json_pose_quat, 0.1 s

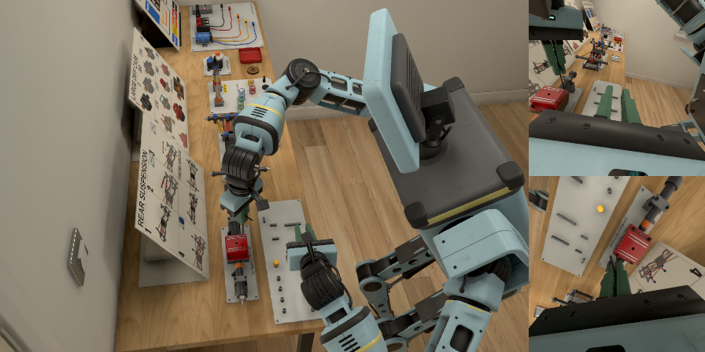R 564 -28 151, 1 0 -100, 71 70 0, 2. L 419 57 188, 1 -96 -28, -100 -1 -1, 16. Base. Camera 603 755 1147, -8 -68 -73, -99 12 0
{"right": {"position": [0.564, -0.028, 0.151], "rotation": [0.005, 0.385, 0.923, 0.000], "gripper": 0.002}, "left": {"position": [0.419, 0.057, 0.188], "rotation": [0.420, 0.567, -0.564, 0.429], "gripper": 0.016}, "base": [0.000, 0.000, 0.000]}

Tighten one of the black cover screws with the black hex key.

{"right": {"position": [0.564, -0.029, 0.150], "rotation": [0.005, 0.595, 0.804, -0.001], "gripper": 0.000}}
